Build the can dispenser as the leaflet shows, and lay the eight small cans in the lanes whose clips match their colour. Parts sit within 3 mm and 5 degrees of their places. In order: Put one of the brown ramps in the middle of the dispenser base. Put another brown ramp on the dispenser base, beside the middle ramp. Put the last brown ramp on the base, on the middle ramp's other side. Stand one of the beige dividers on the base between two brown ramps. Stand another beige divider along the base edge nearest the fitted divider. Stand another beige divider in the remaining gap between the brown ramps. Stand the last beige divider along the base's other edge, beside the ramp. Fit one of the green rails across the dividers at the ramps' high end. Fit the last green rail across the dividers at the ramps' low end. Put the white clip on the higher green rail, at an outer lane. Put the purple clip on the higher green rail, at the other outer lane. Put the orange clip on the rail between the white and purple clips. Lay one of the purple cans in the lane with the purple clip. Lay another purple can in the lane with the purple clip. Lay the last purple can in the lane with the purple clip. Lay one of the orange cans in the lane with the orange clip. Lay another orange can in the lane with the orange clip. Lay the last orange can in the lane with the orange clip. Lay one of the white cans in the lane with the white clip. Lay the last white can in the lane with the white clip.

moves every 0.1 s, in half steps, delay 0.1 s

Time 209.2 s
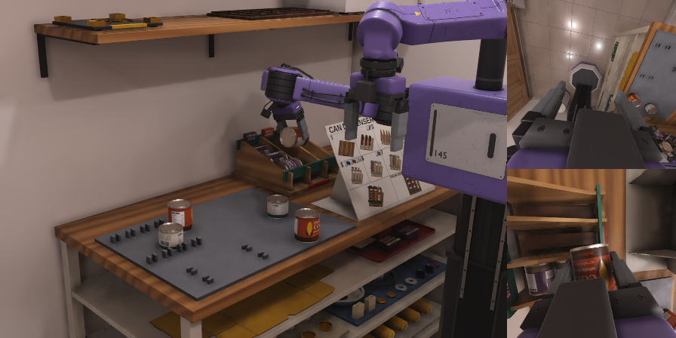C518 R539636753534592518575485436068e521575660 L559578533500600500429500571094e642524544

R530542548525508502500
R516538523515504503500
R506524508508502501500
hold
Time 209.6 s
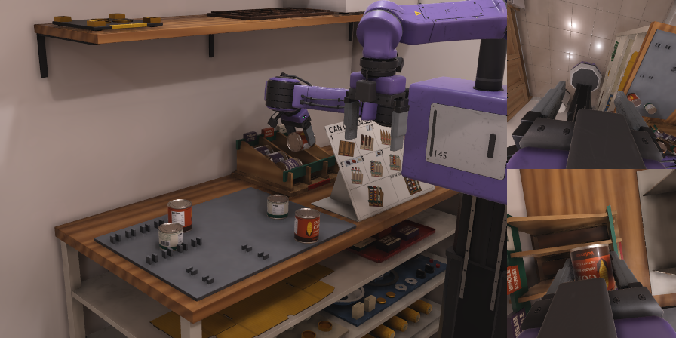C518 R545643764533589532571499430068e521581663 L559578533500600500429500571094e642524544

R503500500
hold
hold
R502500499501498502500
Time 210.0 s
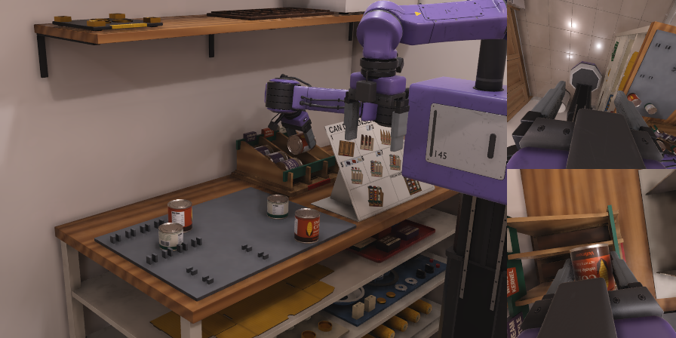C518 R545644764533588533571500430068e521581663 L559578533500600500429500571094e642524544

R502506499
R502526499500498503500
R502546499
R500566500
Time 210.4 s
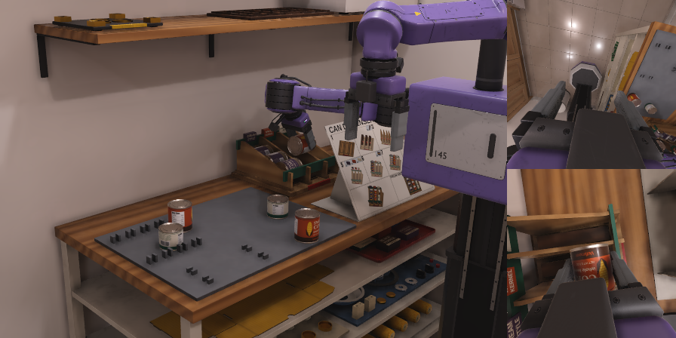C518 R545646764532588534572501430068e521582663 L559578533500600500429500571094e642524544

R500574500e502528512 Le500498500
R499566498
R502548499
R500526497
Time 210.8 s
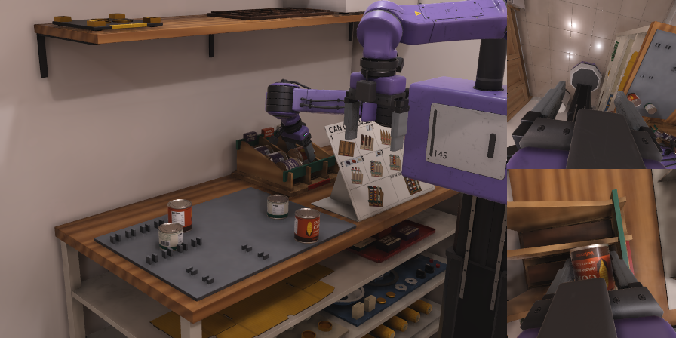C518 R545658764532589533572500430068e522585665 L559578533500600500429500571094e642524544

R502510499500498500510
R502502499500500500505
R502500499500500500500
R500498500
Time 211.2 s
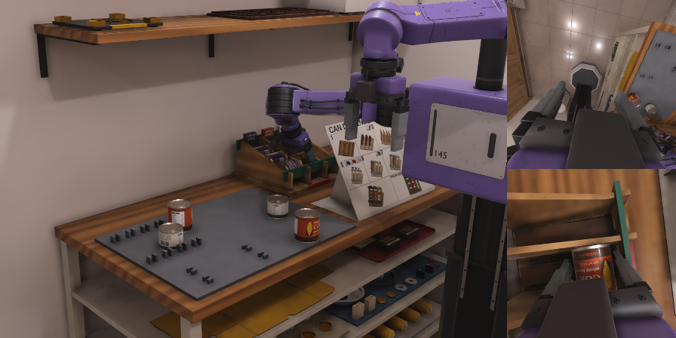C518 R545662764532589534572500431077e522586666 L559578533500600500429500571094e642524544

R500494500
R500472500
R500448500
R501422502
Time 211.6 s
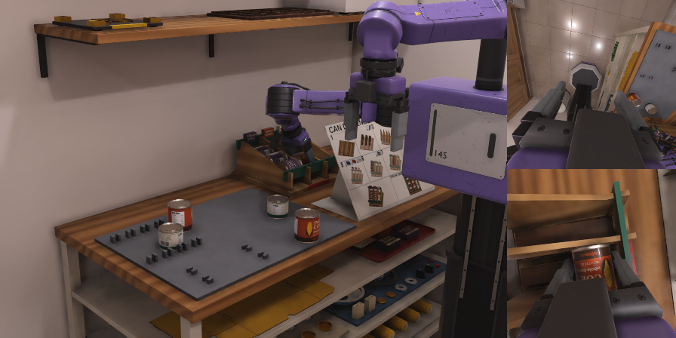C518 R545661764532589534572501430073e522586666 L559578533500600500429500571094e642524544

R499410496500500503500
R484414477496500508500
R459428451493502516513e494458455
R433454420489504525500e494456437
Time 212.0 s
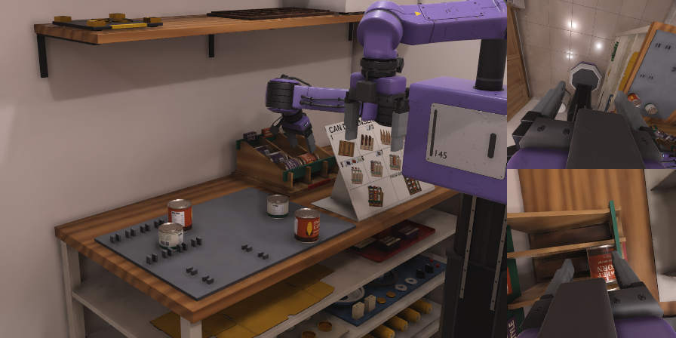C518 R544646763530589534572502431073e521581663 L559578533500600500429500571094e642524544

R413474395487506531500e497452422
R401492382485506538500e503442417
R398500377482506541500e510436421
R396504375477508545500e517430433
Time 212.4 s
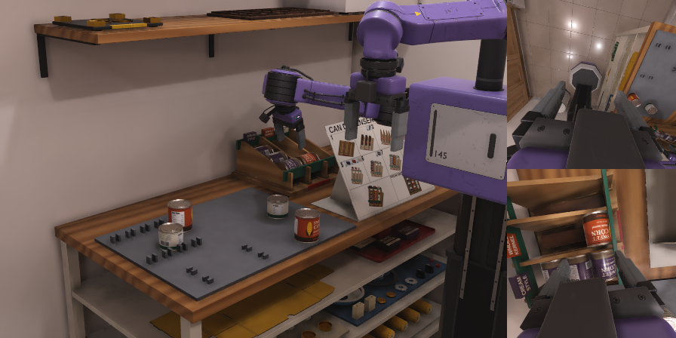C518 R531640747515595527569509428086e521572650 L559578533500600500429500571094e642524544

R396504375474508547500e522432442
R395502374473508551500e529428450
R394498375471508553500e532428458
R392498374468508552500e535428471
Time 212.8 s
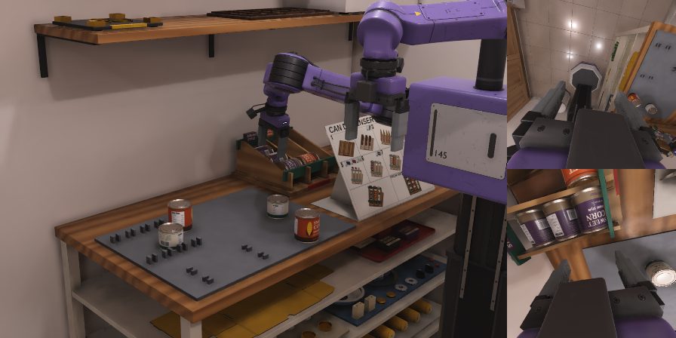C518 R513641726489598514562518424086e524561638 L559578533500600500429500571094e642524544

R394496372465508552500e536432481
R394496372464508551500e536436491
R395494374463508552500e533444499
R395494374463506549500e529452510
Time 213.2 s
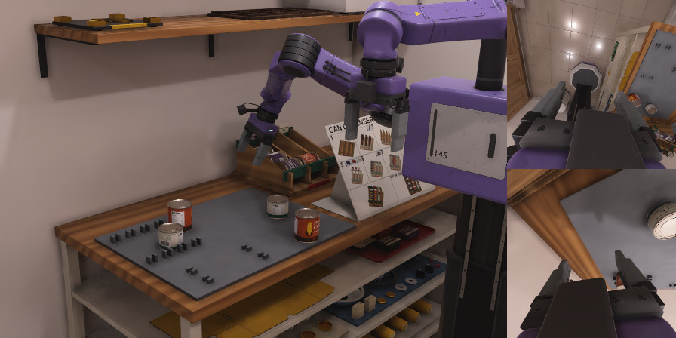C518 R495640704459591497552521417086e530549634 L559578533500600500429500571094e642524544

R397492373462506548500e523460515
R398490374463504546500e516470523
R399490373462504545500e509480526
R401490374464502541500e502492527
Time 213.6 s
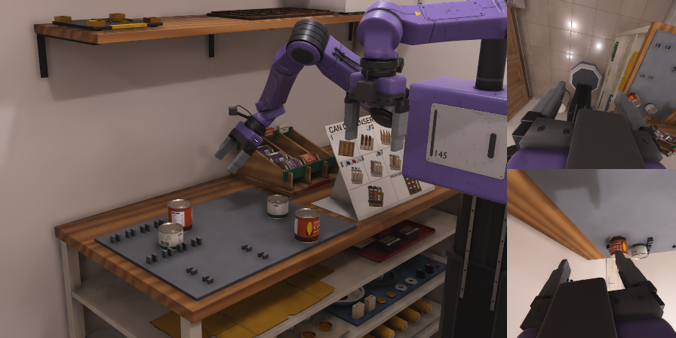C518 R477639683435574481543516411086e534542635 L559578533500600500429500571094e642524544

R401490374465500539500e492504525
R405498379468500534500e487512537
R412512388473500530500e482518562
R428532407477500522500e475530583
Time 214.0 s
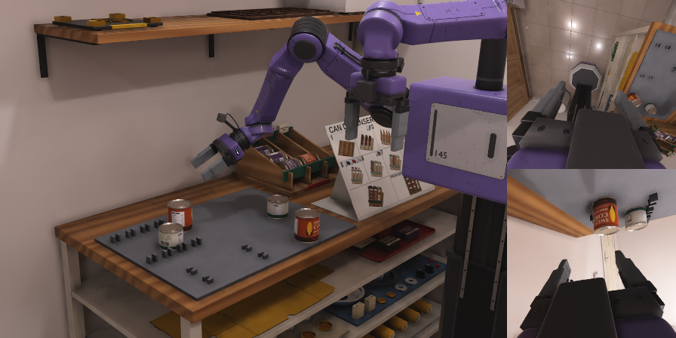C518 R459637662420551469540507409086e534541640 L559578533500600500429500571094e642524544

R447546430483500517500e472544591
R470548460486498512500e475548586
R486542480e484542571
R496526493495500504500e492526546
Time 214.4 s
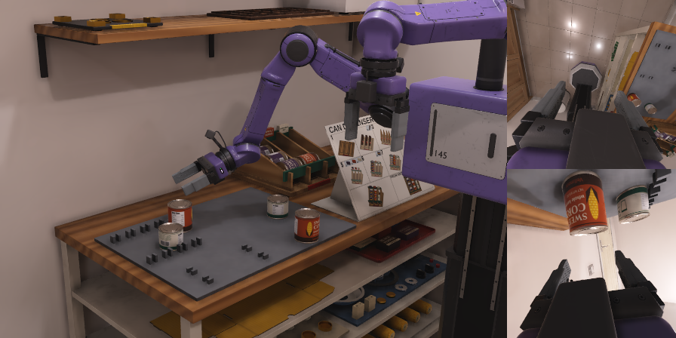C518 R449644648415538464539501408086e530547654 L559578533500600500429500571094e642524544

hold
hold
R502500499
hold
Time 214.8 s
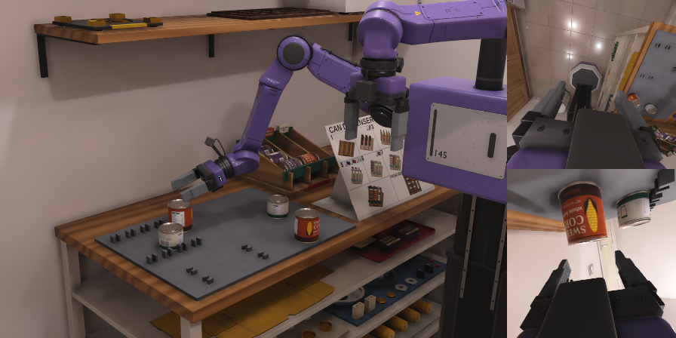C518 R448647648414536463539500408086e529551659 L559578533500600500429500571094e642523544

hold
hold
hold
R500500500
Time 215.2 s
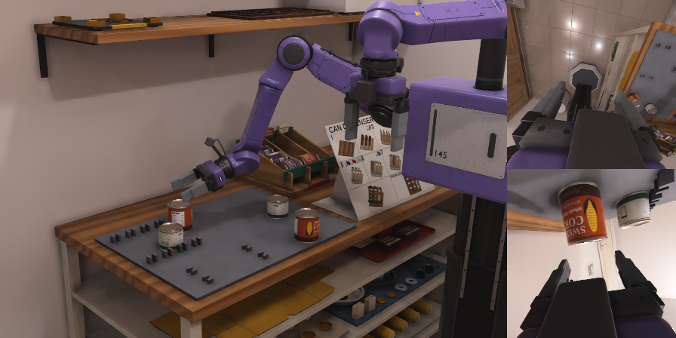C518 R448647648414536463539500408086e529551659 L559578533500600500429500571094e642524544

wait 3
R501520502500498500500
R501542502e490536529
R501564502e486556546
R500572500e487562547
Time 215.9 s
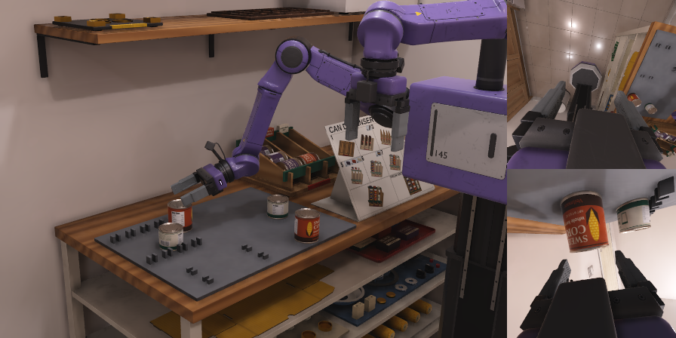C518 R448651648414536463540500408086e528553661 L559578533500600500429500571094e642524544

R500574500e489570553
R501572502e493568548
R503558500e497556537
R503540500
